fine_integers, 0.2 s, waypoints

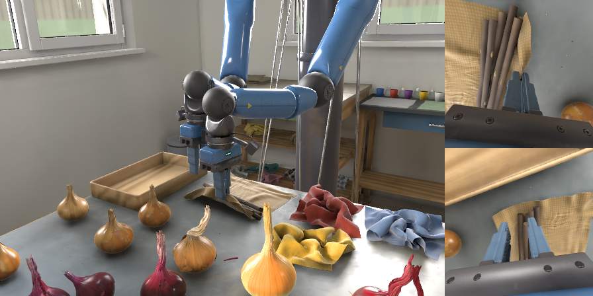R 520 -63 77, 5 0 -100, -99 9 -5, 30. L 577 56 53, 0 0 -100, 99 -14 0, 3. Base. Camera 1262 589 452, -75 -58 -31, -60 80 -3
52016,-6348,7735,-20907,22952,-603,2998,57679,5648,5253,-23673,-20596,5,255,0,0,0

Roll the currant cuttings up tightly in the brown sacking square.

52015,-6348,7734,-20907,22951,-602,2998,57680,5646,5260,-23673,-20598,4,328,-10,0,0
